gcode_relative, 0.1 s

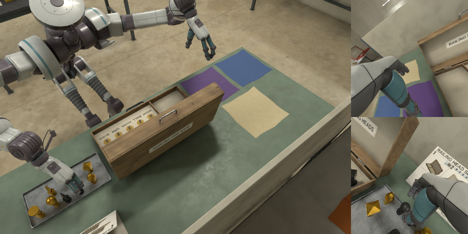R 746 -463 107, 0 0 -100, 100 9 0, 54, tips 21 21 153, 29 95 155, 6 96 154. L 751 369 308, 0 0 -100, -100 0 0, 119, tips 22 14 152, 30 -130 154, 6 -130 154. Base. Camera 1358 -429 1056, -43 43 -79, 74 67 -4

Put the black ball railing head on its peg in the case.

T1 G91 G1 X0.3 Y0.1 Z-1.6 A0.0 B0.0 C0.0 S54.4
